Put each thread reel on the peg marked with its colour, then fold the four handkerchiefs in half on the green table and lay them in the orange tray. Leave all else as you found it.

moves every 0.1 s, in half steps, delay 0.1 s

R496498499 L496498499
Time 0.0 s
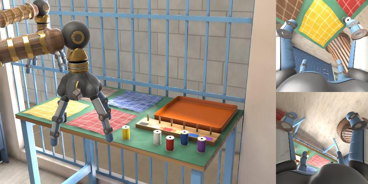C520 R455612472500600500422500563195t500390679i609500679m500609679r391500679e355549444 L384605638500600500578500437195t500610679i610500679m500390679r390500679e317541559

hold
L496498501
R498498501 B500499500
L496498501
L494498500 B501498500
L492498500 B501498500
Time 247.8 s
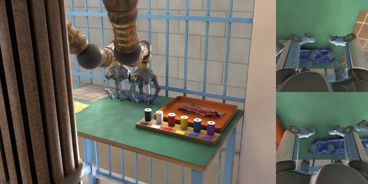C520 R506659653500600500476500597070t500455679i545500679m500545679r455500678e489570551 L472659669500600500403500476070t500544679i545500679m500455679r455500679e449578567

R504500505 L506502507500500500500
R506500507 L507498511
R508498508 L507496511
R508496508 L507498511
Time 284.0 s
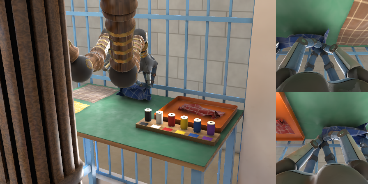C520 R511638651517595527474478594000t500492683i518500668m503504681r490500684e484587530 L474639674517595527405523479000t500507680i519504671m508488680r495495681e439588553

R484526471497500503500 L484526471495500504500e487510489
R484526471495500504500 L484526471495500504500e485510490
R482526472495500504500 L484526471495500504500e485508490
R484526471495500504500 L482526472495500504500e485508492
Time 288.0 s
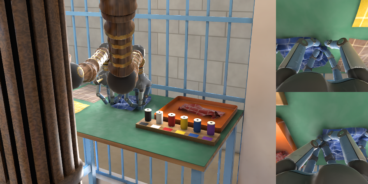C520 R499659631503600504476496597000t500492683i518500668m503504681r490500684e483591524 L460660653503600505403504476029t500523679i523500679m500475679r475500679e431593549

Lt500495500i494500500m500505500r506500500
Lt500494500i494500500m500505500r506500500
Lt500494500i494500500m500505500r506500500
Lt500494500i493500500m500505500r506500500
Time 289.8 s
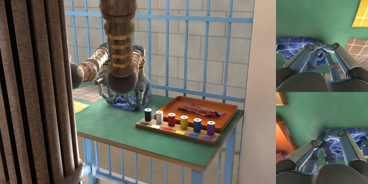C520 R499659631503600505476496597000t500492683i518500668m503504681r490500684e483591524 L460659653503600505403504476003t500508679i510500681m499485680r490497679e430594549

R500490500505500496500 L500490500503500497500r536503472
R502488499505500496500 L500486500505500496500
R502484499507500496500 L498482501507500496500
R502480499509500495500 L500478500509500495500
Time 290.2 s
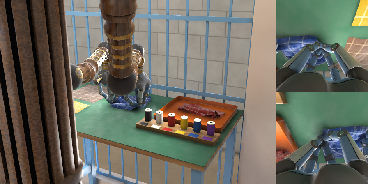C520 R500657632505600508476493597000t500492683i518500668m503504681r490500684e483592522 L460657654505600508403507476003t500508679i510500681m499486679r490497679e428595547

R502476499509500494500 L501474502511500493500e492504486
R502472501511500493500 L501472502512500492500
R502472501512500492500 L502472501512500492500
R502474499511500493500 L501474502511500493500
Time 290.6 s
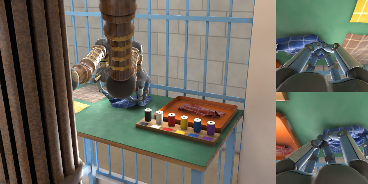C520 R500652633510598516476487596000t500492683i518500668m503504681r490500684e483594517 L461652655510598517404514477003t500508679i510500681m499486679r490497679e424597543

R502478499509500495500 L500478500509500494500
R502484499507500496500 L500484500507500496500
L500490500
hold
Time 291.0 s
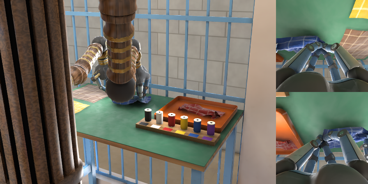C520 R501647633513597522475482595000t500492683i518500668m503504681r490500684e483595515 L461648656513596523404519478003t500508679i510500681m499486679r490497679e421598542

hold
hold
hold
R502492501 L500494500
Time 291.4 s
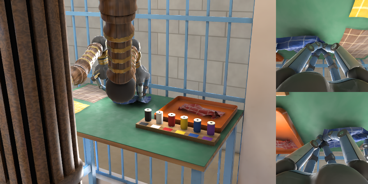C520 R501647634513597522475482595000t500492683i518500668m503504681r490500684e483595515 L461647656514597522404519478003t500508679i510500681m499486679r490497679e421598542

R505486505502500499500 L503488503502500499500
R506480507503500497500 L505480509
R509474510503500497500e493494512 L506474513503500497500
R512468513504500499500 L507468519505500496500
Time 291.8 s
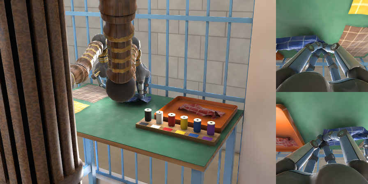C520 R502642636514596524475480595000t500492683i518500668m503504681r490500684e482595516 L462643659515596524405520478003t500508679i510500681m499486679r490497679e424597543

R512464515503500497500 L510462520505500496500
R515462517505500496500 L510460522506500498500
R513460517505500496500 L510462522506500498500e537482515
R513460517505500496500 L510460522505500496500
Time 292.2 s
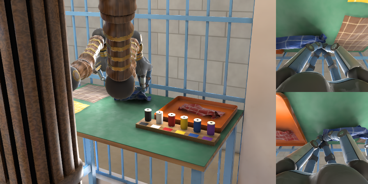C520 R506634641517595528474477594000t500492683i518500668m503504681r490500684e482593520 L465634665517595528405523479003t500508679i510500681m499486679r490497679e430594546

R515460517505500496500 L510460522505500496500
R515462517 L510462522506500498500
R515462519503500497500 L511462524506500498500
R516464521505500496500 L511462524505500496500
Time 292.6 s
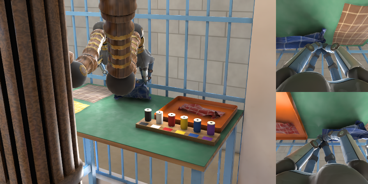C520 R509627645518594530474475593000t500492683i518500668m503504681r490500684e483591524 L467627670518593530405525480003t500508679i510500681m499486679r490497679e435591550

R516464522506500498500 L513462524
R517462524504500499500 L513464525504500499500
R517466524503500497500 L516466527506500498500
R518466526503500497500 L514466527e531474523
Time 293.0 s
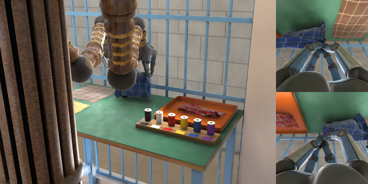C520 R513619651520592533473473592000t500492683i518500668m503504681r490500684e483588529 L470619677520592533406527481003t500508679i510500681m499486679r490497679e441587555

R519464524503500497500 L516464527503500497500e533472524
R519462524504500499500 L516464527505500496500
R517466524504500499500 L513466525506500498500
R517464524505500496500 L513464525
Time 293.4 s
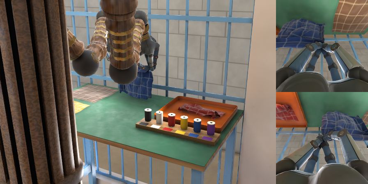C520 R517611658521591535473471592000t500492683i518500668m503504681r490500684e485583536 L474611684522591536406529482003t500508679i510500681m499486679r490497679e447582560

R518466522 L513466525504500499500
R516470521504500499500 L513468524505500496500
R513476517504500499500 L509474518
R509480510 L508480512
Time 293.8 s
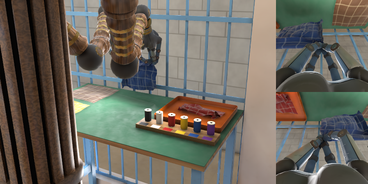C520 R520606662522590537472469591000t500492683i518500668m503504681r490500684e486580540 L476605689523590537407531482002t500508679i510500681m499486679r490497679e450577565

R508484506 L504486507502498499500
R504492501 L501492504
L500496500502500499500
hold
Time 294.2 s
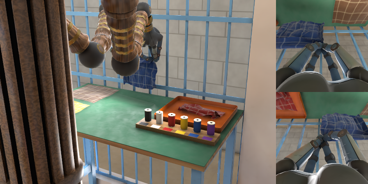C520 R521604664522590538472469591000t500492683i518500668m503504681r490500684e486579542 L477604690523590538407532482002t500508679i510500681m499486679r490497679e451576566

hold
hold
hold
hold
